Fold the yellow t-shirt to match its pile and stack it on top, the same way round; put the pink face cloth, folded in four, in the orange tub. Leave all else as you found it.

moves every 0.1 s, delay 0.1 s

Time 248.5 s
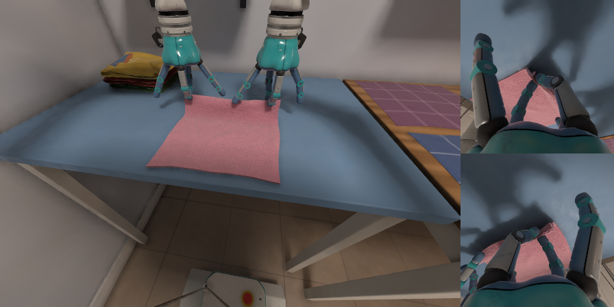C547 R521545337500600500504500400000t500495623i575500622m500509621r418500619e573485287 L471545346499600500496500600000t500505623i584500618m500492621r415500618e411471311 E509546

R497484483 L497484484i495500503
R498487483 L497487483i494500503
R497489482 L497489482
R497490481 L497490481e492490498
R497491480 L497491480i497500501
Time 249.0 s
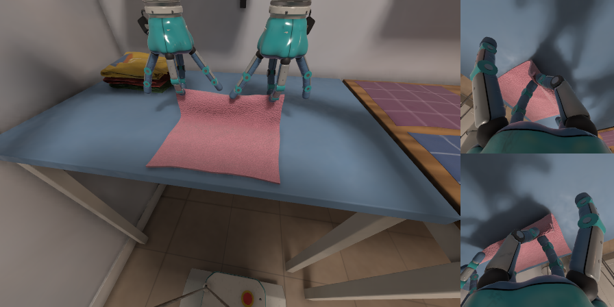C547 R519538328500600500504500400000t500495623i575500622m500509621r418500619e579484287 L469539337499600500496500600000t500505623i577500621m500492621r415500618e405466309 E509546

R497493480 L497492479
R496494479 L497494479
R496496479 L497496480
R497499479 L496499480
R496502480 L496502479
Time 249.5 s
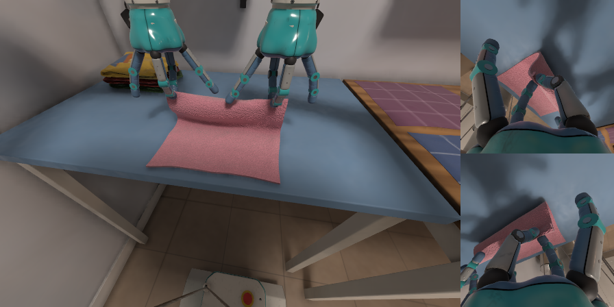C547 R518536317500600500504500400000t500495623i575500622m500509621r418500619e582485286 L467536326499600500496500600000t500505623i575500622m500492621r415500618e400463308 E509546

R496505480 L497505479
R497507480 L497507480
R497508480 L497508481
R497509481 L497509481
R497510482 L497510482
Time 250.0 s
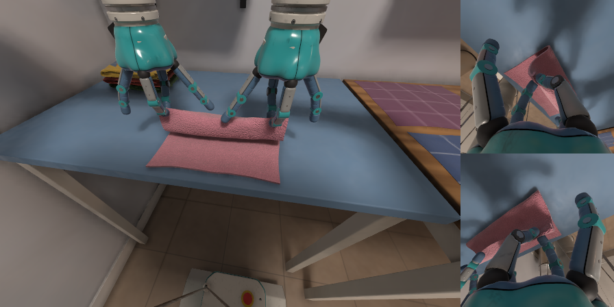C547 R516541306500600500504500400000t500495623i575500622m500509621r418500619e584490284 L466541316499600500496500600000t500505623i575500622m500492621r415500618e397466307 E509546

R497510484 L497511484
R497511485 L498510485
R498510487 L498509487
R498508490 L498508491
R499506493 L499506493
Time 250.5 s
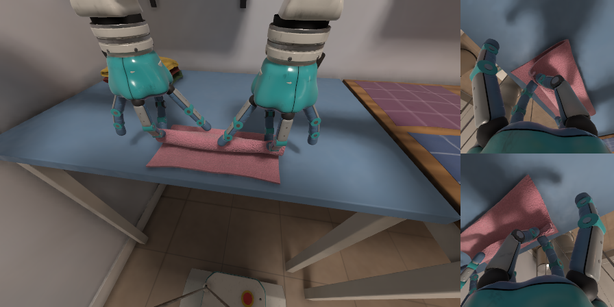C547 R514547299500600500504500400000t500495623i575500622m500509621r417500619e584494282 L464547309499600500496500600000t500505623i575500622m500492621r415500618e396469306 E509546

R500503496 L500504496
L500501498
R500499499
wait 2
R499502496 L499502495
R498506493 L498505492
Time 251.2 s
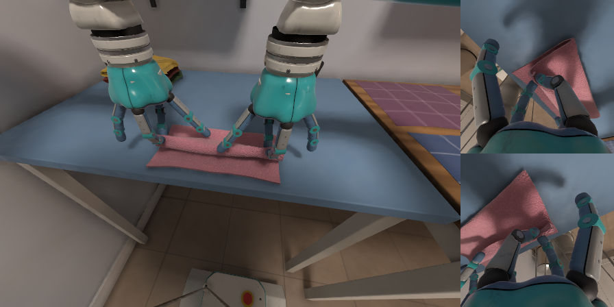C547 R514548298500600500504500400000t500495623i575500622m500509621r417500619e584495282 L464548308499600500496500600000t500505623i575500622m500492621r415500618e396471306 E509546

R498508491 L498507491500500499500e498503499
R499508491 L499507491e499501500
R499507491 L498506491e499505499
R499506492 L499505492e500507499
R499503495 L499503494e501502500
